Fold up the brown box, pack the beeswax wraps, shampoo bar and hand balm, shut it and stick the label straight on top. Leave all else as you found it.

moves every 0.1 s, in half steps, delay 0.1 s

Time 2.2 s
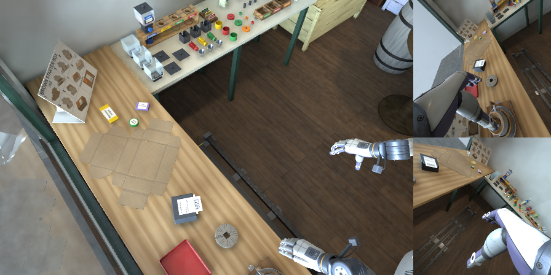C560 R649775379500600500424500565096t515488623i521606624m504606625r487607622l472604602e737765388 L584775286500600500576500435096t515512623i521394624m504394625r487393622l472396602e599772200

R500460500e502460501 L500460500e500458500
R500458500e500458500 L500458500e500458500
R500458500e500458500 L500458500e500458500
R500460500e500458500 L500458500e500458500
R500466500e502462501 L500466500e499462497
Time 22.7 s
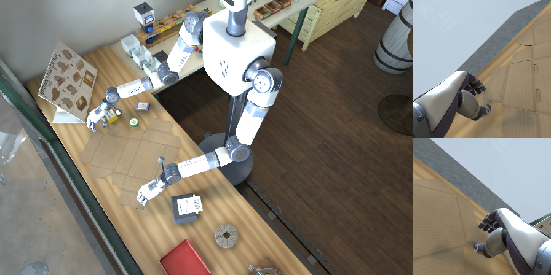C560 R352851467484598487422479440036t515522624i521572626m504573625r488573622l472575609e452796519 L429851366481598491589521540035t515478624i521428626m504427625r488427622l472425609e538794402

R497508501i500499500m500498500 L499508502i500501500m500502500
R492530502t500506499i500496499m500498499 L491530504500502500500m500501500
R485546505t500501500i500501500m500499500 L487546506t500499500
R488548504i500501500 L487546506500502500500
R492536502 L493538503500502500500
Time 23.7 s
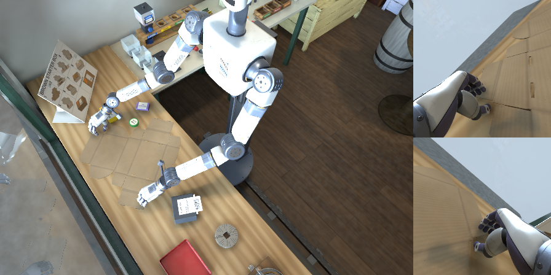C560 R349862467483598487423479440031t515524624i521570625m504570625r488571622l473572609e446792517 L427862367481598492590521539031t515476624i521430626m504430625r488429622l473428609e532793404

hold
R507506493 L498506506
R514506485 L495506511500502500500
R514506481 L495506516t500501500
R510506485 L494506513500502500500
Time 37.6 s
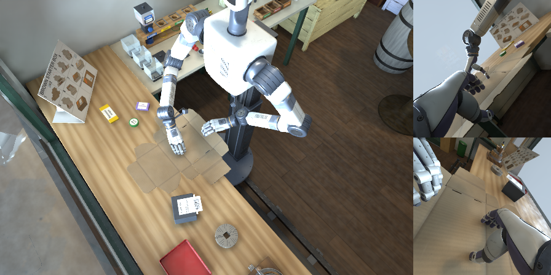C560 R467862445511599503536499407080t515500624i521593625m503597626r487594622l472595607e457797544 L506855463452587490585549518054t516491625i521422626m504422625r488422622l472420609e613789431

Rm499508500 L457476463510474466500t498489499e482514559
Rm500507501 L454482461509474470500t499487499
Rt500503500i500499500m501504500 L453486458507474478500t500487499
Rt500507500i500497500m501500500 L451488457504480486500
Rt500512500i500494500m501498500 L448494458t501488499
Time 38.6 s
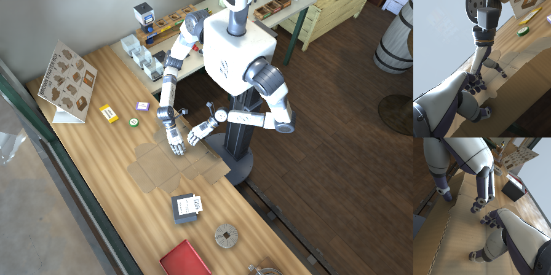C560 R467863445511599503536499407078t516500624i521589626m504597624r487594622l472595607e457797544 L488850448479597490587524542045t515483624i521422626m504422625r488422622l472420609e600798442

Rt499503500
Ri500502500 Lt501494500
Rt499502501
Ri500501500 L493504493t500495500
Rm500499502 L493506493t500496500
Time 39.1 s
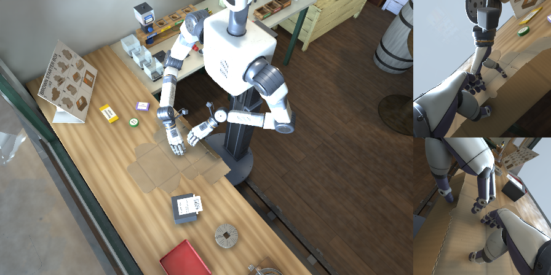C560 R467863445511599503536499407080t516499624i521592626m504596624r487594622l472595607e457797544 L488850448479597490587524542043t515481625i521422626m504422625r488422622l472420609e600798441

Rt499503500 L491506492t500497499
Rt500508500i500498500m500498501
Rt500513500i500495500m500496501 Lt500498499
Rt500512501i500496500
Rt500508501i500499500m500497502
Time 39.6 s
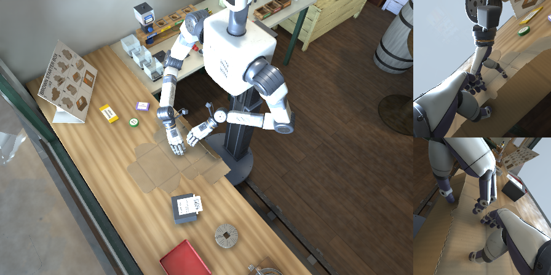C560 R467863445511599503536499407078t516500624i521589626m504597624r487594622l472595607e457797544 L488851447478597490587524542045t515482624i521422626m504422625r488422622l472420609e599798441

Rt499506501i500502500 Lt500497500
Rt499505501 Lt500498500
Rt499504501i500502500
Rt499503501i500502500m500498502
Rt499503500
Rt499506500i500499500m500498501
R499524509t500511500i500497500m500497501 Lt499498500
Ri500496500m500496501
Rt500508501i500499500m500497501
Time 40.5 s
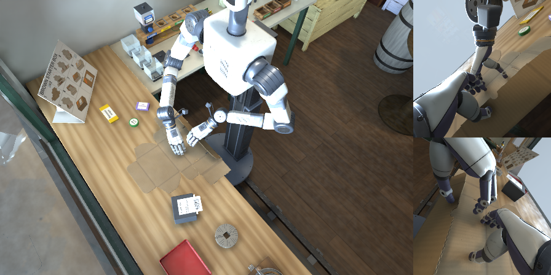C560 R467863445511599503536499407078t516500624i521590626m504597624r487594622l472595607e457797544 L487851447478597489587524542046t515483624i521422626m504422625r488422622l472420609e599798441

Rt499506501i500501500 Lt499499500
Rt499504501i500503500 L503500502
Rm500497502 L519492514
Rt499503500i500502500 L540490530501500498500i500510500m500510500r500510500l500510500e537480523
Rt499504500 L555502540503498495500t500501500i500513500m500512500r500512500l500513500e545474531
Rt499506501i500499500 L562516544505496492500t500499500i500509500m500508500r500508500l500508500
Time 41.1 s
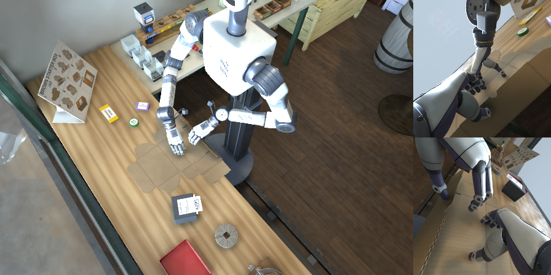C560 R467863445511599503536499407079t516500624i521591626m504596624r487594622l472595607e457797544 L491849450479597489587524543044t515483624i521424626m504424625r488423622l472421609e603796443

Ri500499500 L556524535506496487500t500494499i500498499m500496499r500501500l501500500
R494512510t499504501i500501500l500501500 L542522524507496485500t501486498i500501499m500498499r500502500l500502500
R479482518t499499500i500506500m500502501r500505500l500504498 L521514511t501486498i500502499m500500499
R461452528505508492500t499490499i500511500m500506501r500510500l500507496e482482529 Lt500497501i500504501m500504501r500503500
R446428537507524481500t500485498i500510499m500509500l500507496 Lt499500502i500503501m500504501
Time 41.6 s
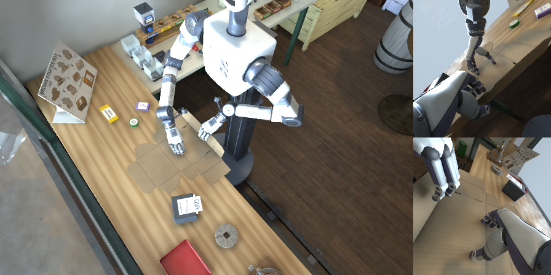C560 R466862447511599504536500407078t515502625i521593626m504597625r487595622l472596607e456796546 L504854458487599493588514546026t516472623i521433625m504430625r488433622l472431609e609792448

R446430549512538470500i500507499r500507500 Lt499501502i500503501m500504501r500505500l500505500
R447444554515546462500i500504499r500504500l499506497 Lt500497501i500506500m500505500r500506500
R451456554516552456500 Lt500494500i500507500m500506500r500506500l500505500
R450462556515554453500 Lt500494500i500507500m500506500r500506500l500505500
R452464557515556453500 Lt500493500i500507500m500506500r500506500l500505500
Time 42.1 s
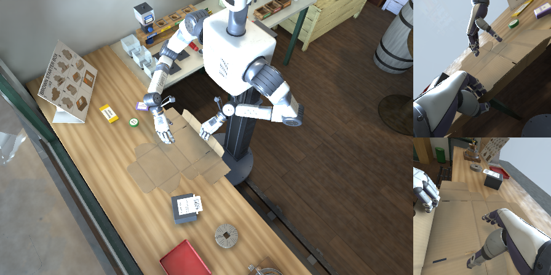C560 R454846458538592505506504400096t515488623i521604625m504606625r487606622l472602603e452790558 L504853458488599493588514546017t515470625i521439626m504437626r488440622l472437609e609792448

R452466557514554455500 Lt500494500i500507500m500506500r500506500l500505500
R454468554515552453500 Lt500494499i500506499m500506499r500506500l500505500
R453472548515548450500l500501500 Lt500493499m500506499l500505500
R451478540513546446500 Lt500498500m500506500
R451484533510542443500 Lt500490497i499508497m500501499r500505499l501506500
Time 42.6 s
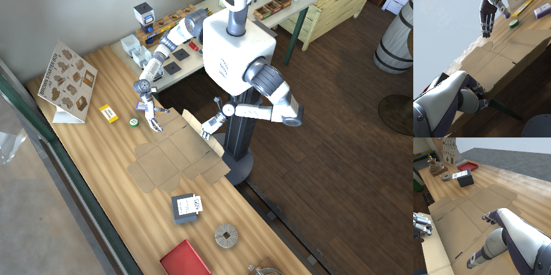C560 R444837471571570491466523409096t515488623i521604625m504606625r487607622l472604603e452783570 L504853458488599493588514546002t515463625i521446626m504446625r487448622l472445609e609792448

R453488525508538439500 Lt501483493i499513495m500501498
R454492516505534437500 Lt502477490i499515494m500502497
R455496507500530436500 Lt502479491i499516494r500501500
R457500501497528434500 Lr501503499
R459504498497526434500 Li497517493
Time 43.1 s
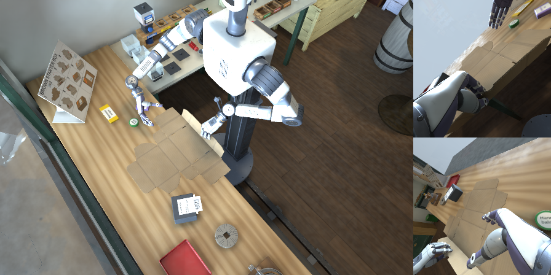C560 R432832476591527467458549424096t515488623i521604625m504606625r487607622l472603603e452784568 L503853458487599493588514546000t516461624i523446626m504448623r487452622l473451609e609792448

R460506496498526432500
R460506496497526434500
R463504495495526433500
R463504495495526433500
R465502495495526433500 Lt497477491
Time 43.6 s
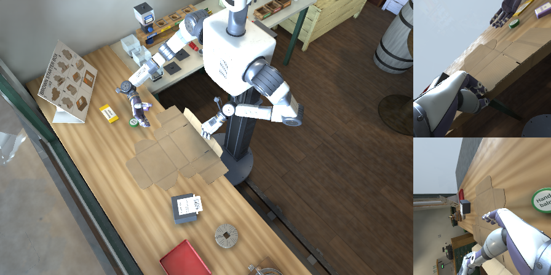C560 R422831474581474447475567430096t515488623i521604625m504606625r487607622l472603603e452790556 L503853458488599493587514546000t519462625i528449626m504450623r488453621l473451609e609792448

R465502495495526433500
R468502494495524433500
R471502494496520443500 Li492516493
R483500497498512466500
Li494516493r501504498
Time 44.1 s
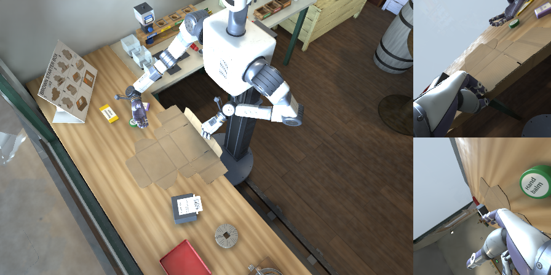C560 R412830472542436435501571430096t515488623i521604625m504606625r487607622l472603603e454794547 L504853458488599493587514546000t518462625i525449626m504450623r488453622l473451609e609792448

Lt502478491i501513495m500502499
hold
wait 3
L499502502
hold
hold
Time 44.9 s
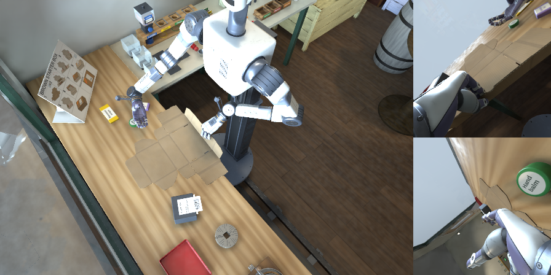C560 R411829472537434435503571430096t515488623i521604625m504606625r487607622l472603603e454795547 L504854458488599493588514546000t515462625i521448626m504449623r488452622l473451609e609792448

hold
Rt502501501i500503499
Rt525515502i501509496m500506499r500502499
Rt553547493i503525486m500518496r499511496l498504497
Rt558576474i505533478m500537486r498519492l495507495
Rt529591456i504530478m501535484r496532480l491514489 Lt503478491m501503499
Rt490577456m501523486r496524483l489518483
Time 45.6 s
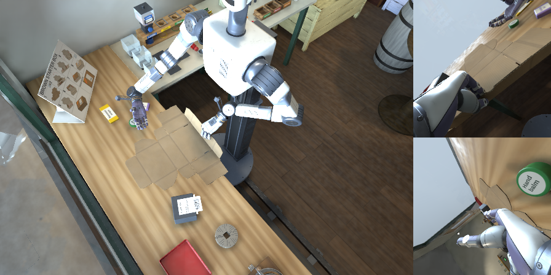C560 R411829472537434435503571430083t566527618i524624615m504625621r487617618l471604602e454795547 L503854458487599493588514546000t515462625i521448626m504449623r488452622l473451609e609792448

Rm501510491
Rt484518490i501500499m500507492r499508492l495510489
Rt492506497i501500499l498504495
R500504500 L500504500498500503500
R498510503500502500500i500505494l499502497 L496508500492504509500
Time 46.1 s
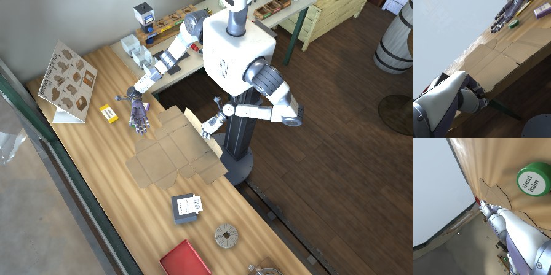C560 R411829472537434435503571430028t558602575i526639603m505652603r483644598l461621588e454795547 L503854458488599493588514546000t515462625i521448626m505449623r488452622l473451609e609792448

R494516506500504500500 L493512500485506516500
R491518506500506500500 L493516500483506520500
R490518505500506500500t501500500 L498518503483504523500
R491518506 L503518507483502523500
R495516497500504500500 L509520508483502523500
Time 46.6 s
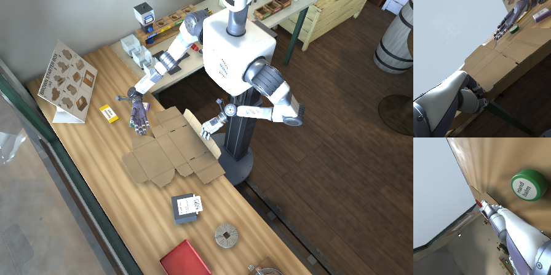C560 R410833473534434433501571430028t556604575i526641600m504653602r483645597l460621588e453795544 L502856458474595483586530540000t515462625i521448626m505450623r488452622l473451609e610791448

R506510471t497501500i500499500m500499502 L509520508482500522500
R520504446 L506518506486500519500
R526502433i501503496 L501512503491500514500
R527502432t501500500m500501498 L499508497
R526502429t501500500r499501499
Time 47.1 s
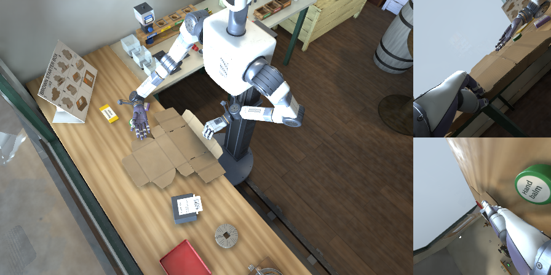C560 R412835465533434433499571430026t554604575i526638603m505652604r483644598l460621588e455797540 L504859460459587472580549535000t515462625i521448626m505450623r488453621l473451609e609792447

R525502431e512510481
R523502434t501500500r499502498e508508479 L496508495499500497500
R519500448499500502500m500501500r499502498 L494506494502500494500
R512500470495498508500i500503496 L491498492507500488500
R504500490490496515500r499502497l500502497 L489494491513500482500
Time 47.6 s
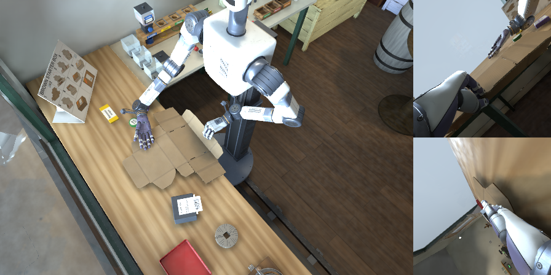C560 R419835449534433433499571429028t557604574i527640601m505653602r483645598l460621588e458799534 L504859460459587472580549535000t516462625i521448626m505450623r488453621l473451609e610792447

R499498502491494518500t499500500r499502497 L489490488516500479500
R498496503490496515500 L489490488516500479500
R499498502495498508500r500500499 L489488488516500479500
Rr501499502 L489490491513500482500
L494494494
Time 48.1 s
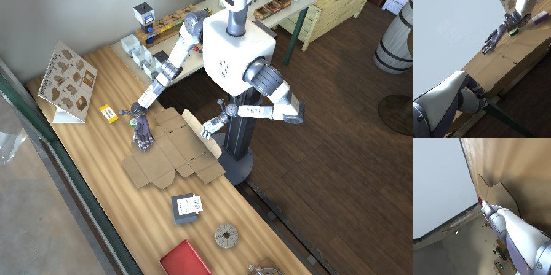C560 R419834449543433439494565424029t555604574i526641601m505654602r482646596l461621588e455798529 L502856458475596485587529540000t516462625i521448626m505450623r488453621l473451609e611791451

hold
Rr500499500
Rr500499500 Lt502479492m500503498r500502498
Lt502482493i499511495r500502499
Rr500499500 Lt501492497i500505498m500501499r500501500
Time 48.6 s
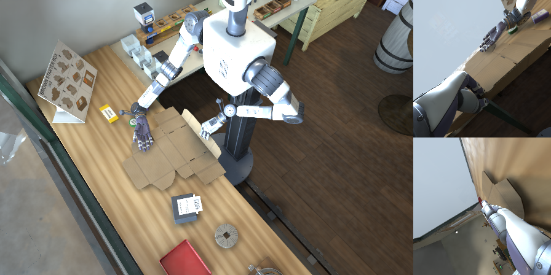C560 R420834449543433439494565424029t556604574i526641601m505654602r483644599l461621588e455798529 L501855458477596487588526540000t516462625i521448626m505450623r488453621l473451609e610791451

Rr500499500 Lt500501500i500499500m500499500r500499500l500499500
Rr500503496 Lt500503500i500497500m500497500r500497500l500497500
Lt500504500i500495501m500495501l500495500
Lt500513500i500485500m500485502r500481501l499481501
Lt499523500i500469499m500479502r499471501l499476501
